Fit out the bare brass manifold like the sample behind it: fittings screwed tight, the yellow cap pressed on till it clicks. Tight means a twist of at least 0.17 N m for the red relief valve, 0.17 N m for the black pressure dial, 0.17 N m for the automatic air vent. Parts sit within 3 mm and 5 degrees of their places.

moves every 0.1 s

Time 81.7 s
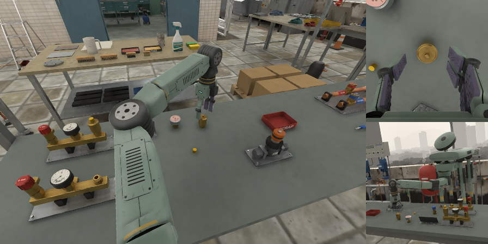C541 R521614397500600500562500579071e466571328 E493540

hold
hold
hold
R500505500
R500510500
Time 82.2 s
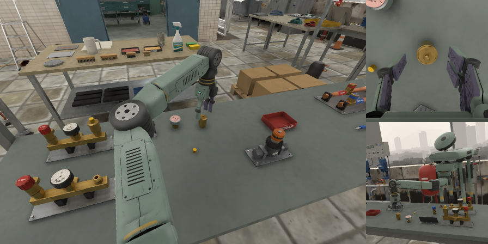C541 R521615397500600500562500579071e466571328 E493540

R500513500
R500513500
R500513500
R500511500
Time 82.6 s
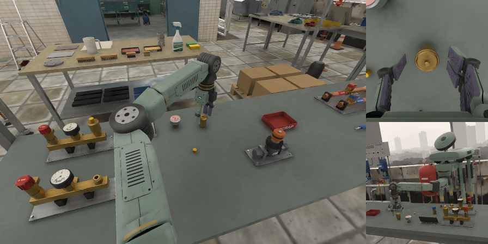C541 R521621397500600500562500579071e465574328 E493540

R500510500
R500508500500500500479
R500506500
R500504500
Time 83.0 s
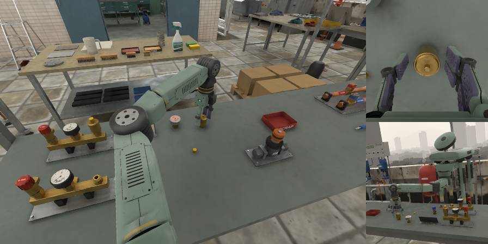C541 R521624397500600500562500579060e464576328 E493540

R500502500
hold
R500500500500500500479
hold
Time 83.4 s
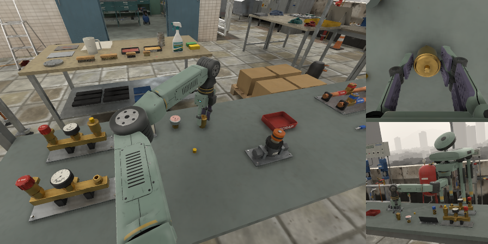C541 R521624397500600500562500579044e464576328 E493540

hold
hold
hold
hold
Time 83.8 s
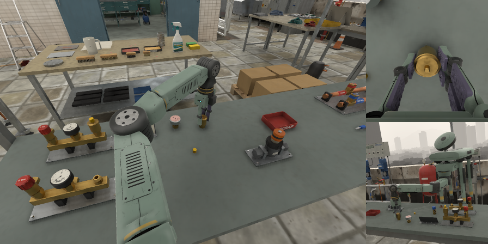C541 R521624397500600500562500579037e464576328 E493540

hold
R500500500500500500490
hold
hold
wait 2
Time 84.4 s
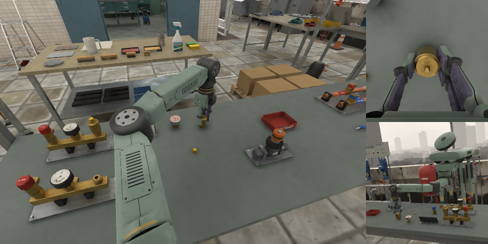C541 R521624397500600500562500579036e464576328 E493540

R500491500
R500480500
R499468499500498500500
R497458497500495500500e501475497
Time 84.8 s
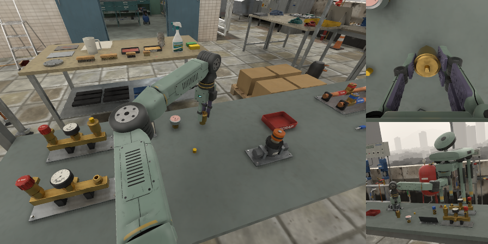C541 R521617397500600500561500579036e465572328 E493540

R491453491500490500500e494466492
R483451484500486500500e484461485
R473460475500484500500e471466478
R465469468500483499500e462476475
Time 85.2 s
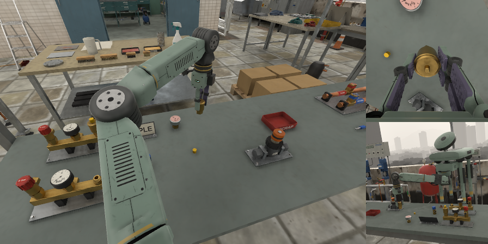C541 R514598391499600501545499589036e458558322 E493540

R460482464499483499500e456487470
R458492462499483500500
R457497461499483500500
R458499461499484500500
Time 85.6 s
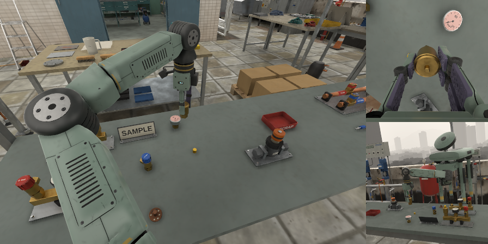C541 R496592375500600501521499598036e439553308 E493540

R457500460498483500500
R457500461499483500500
R457500461499484499500
R456500460499484499500e469505453
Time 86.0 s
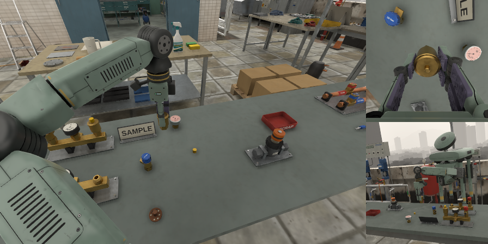C541 R478592358500600501496499600036e423552289 E493540

R457500460499483500500e473506452
R457500461499483500500
R457500461499483500500e484490442
R457500461500484500500e489486439
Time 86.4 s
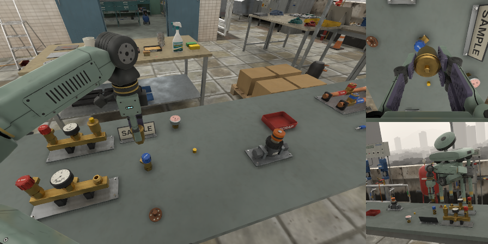C541 R459592341500600500471500596036e413552266 E493540

R459500463500484500500
R462500465499483500500
R467500470499483500500
R475499477500485500500
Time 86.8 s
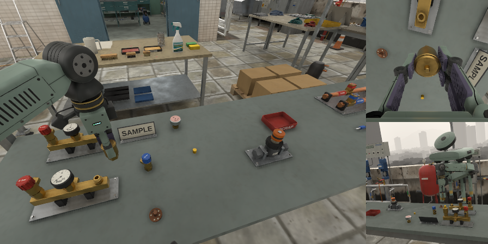C541 R443593326500600500448500586036e410551243 E493540

R483499484500489500500
R489499490499493500500
R494500495499496500500
R498500499
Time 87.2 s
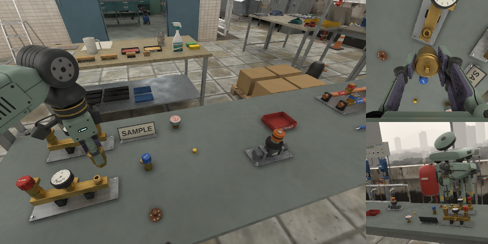C541 R437593321500600500439500579036e410551237 E493540

hold
hold
R495503496
R490507492
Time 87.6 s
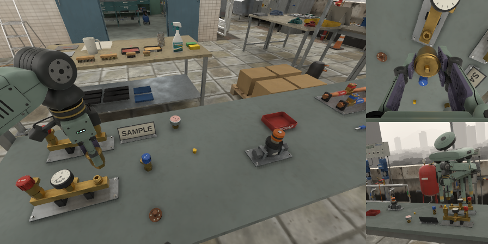C541 R436594320500600500438500578036e410551236 E493540

R489510491
R491512492
R493514494
R495515497e497512495
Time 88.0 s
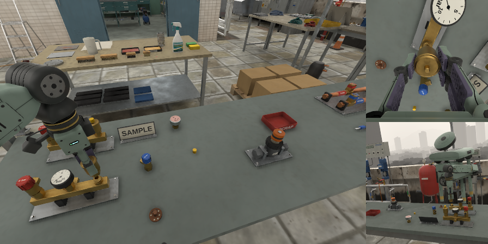C541 R432600317500600500438500578036e410555231 E493540

R498513499
R500509499
R500506499
R499505500
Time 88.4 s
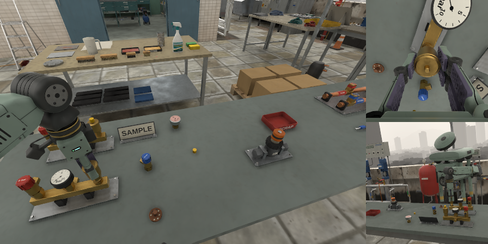C541 R432604316500600500438500579036e409558231 E493540

R500505500
R500504500
R500503500
R500503500
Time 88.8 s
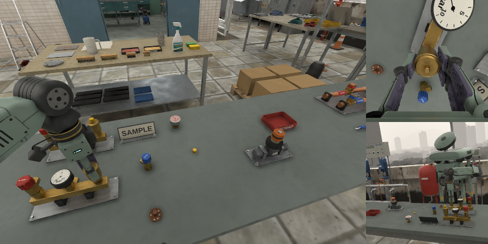C541 R432605316500600500438500579036e409559230 E493540

hold
hold
R500502501501508500500
R500502501501518500500
R500502501501533500500e501497498
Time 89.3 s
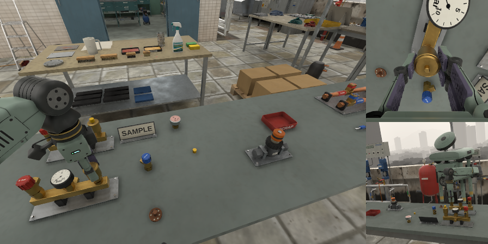C541 R431605316500600500448500585036e408560231 E493540

R500502500501545500500
R500502500501550500500e500502499
R500502500501552500500e500502498
R500502500501553500500e499505499
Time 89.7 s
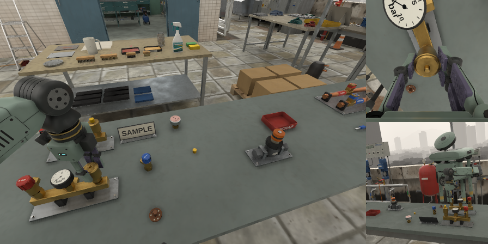C541 R431605316500600500516500599036e408559231 E493540

R500502500501552500500e500501497
R500502500501552500500
R500502500500552500500e500500498
R500502500500553500500e500500498
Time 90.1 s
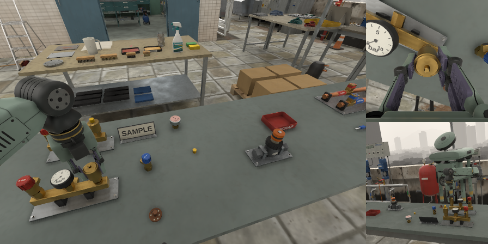C541 R432605317500600500581500559036e408560231 E493540

R500502499500553500500e501498498
R500502499500552500500e500501498
R499502499500552500500e499505500
R499502499500552500500e501499500
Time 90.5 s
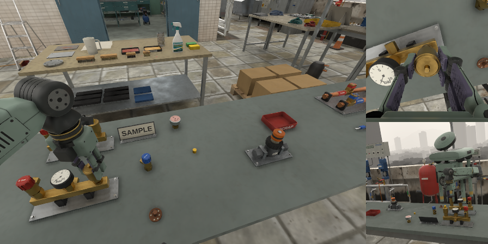C541 R432605317500600501599500485036e408560230 E493540

R499502499500552500500
R499502499499551500500e500499499
R499502499499551501500e500499500
R499502499500553501500e501498499
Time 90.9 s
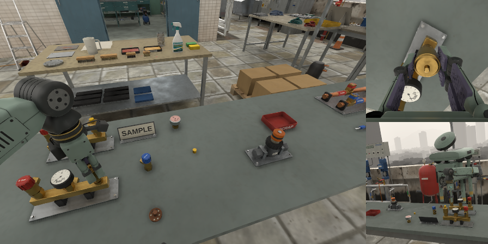C541 R432605317500600500561500421036e408560230 E493540

R499502499500552500500e501498499
R498502500500553501500e499503499
R498502500500553501500e500499499
R498502500500551501500
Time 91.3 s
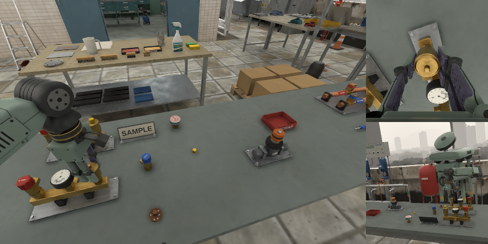C541 R432606316500600500488500401036e408560230 E493540

R498502500500552501500e500501500
R498502500500552501500e501498499
R498502500500553501500e500501500
R498502500500552501500e500500499
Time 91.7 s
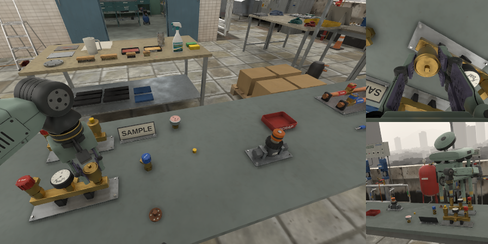C541 R432605316500600500421500438036e408561231 E493540

R499502501500550501500e499503501
R499502501500540501500
R499503501500527500514
hold
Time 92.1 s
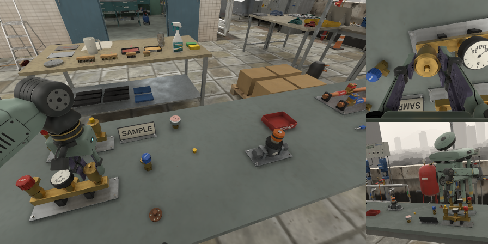C541 R432605316500600500401500488037e407563231 E493540

R499501500500496501500
R500499499500474501500
R500500500500456500500e505482495
R500500500500447500500
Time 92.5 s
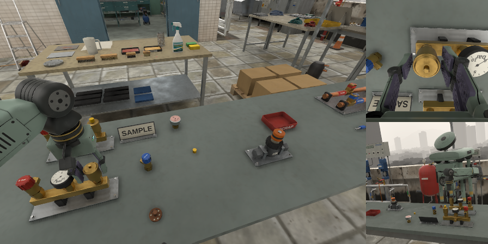C541 R432606316500600500408500461050e408560230 E493540

R500500500500445500500
R501500500501445500500
R500500500501446500500
R500500500500445500500e504490499
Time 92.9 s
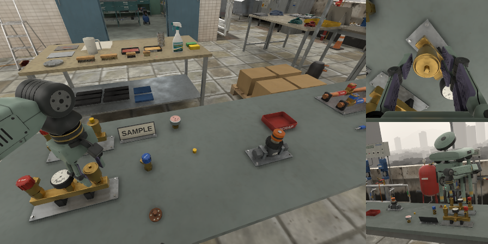C541 R432606316500600500467500406050e412551228 E493540

R499500500500446500500e501497500
R499500500500444500500e499503500
R500500500500446500500e500500499
R501500500500446500500e499502500
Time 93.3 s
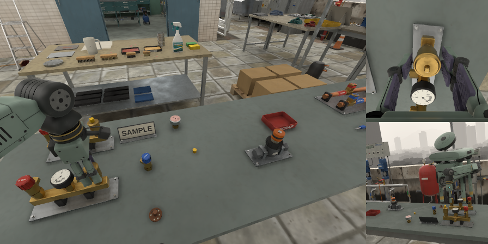C541 R431606316500600500545500411050e412550228 E493540

R500500500500445500500e501497500
R500500500500445500500e499502499
R500500500500446500500e498505500
R500500500501446500500e499503498
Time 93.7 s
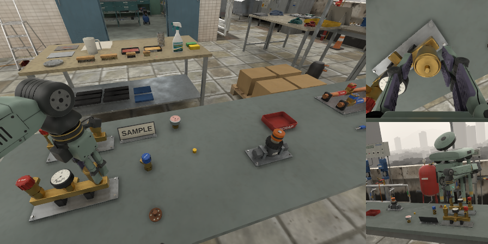C541 R432606316500600500596500472050e412551229 E493540

R500500500500445500500e499502499
R500500500500444500500e500499500
R500500500500445500500e500500500
R500500500500446500500e501498499
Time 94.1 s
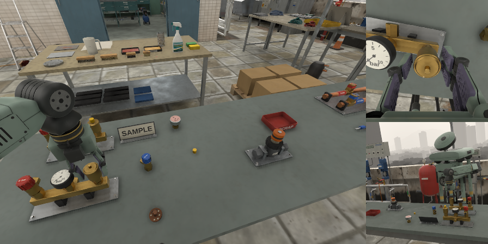C541 R432606316500600500586500552050e411551228 E493540

R500500500500445500500e500500500
R500500500500445500500e500499500
R500500500500447500479e501498500
R500500500500455500500
